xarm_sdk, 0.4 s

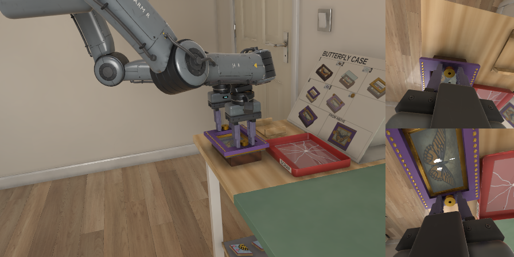R 453 -8 69, 0 -1 -100, 100 -2 0, 36. L 450 148 69, 1 -1 -100, 100 -3 1, 36. Base. Camera 90 -893 474, 21 91 -35, 96 -26 -9
right.set_servo_cartesian([453.5, -7.7, 69.2, 179.9, 0.3, 88.6])
right.set_gripper_position(322)
left.set_servo_cartesian([449.8, 148.0, 69.5, 179.7, 0.4, 88.3])
left.set_gripper_position(329)
base.move(0.0, 0.0, 0.0)

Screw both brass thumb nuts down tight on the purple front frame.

right.set_servo_cartesian([453.6, -7.3, 69.7, 180.2, 0.0, 136.9])
left.set_servo_cartesian([450.1, 147.8, 69.5, 179.7, 0.0, 136.7])
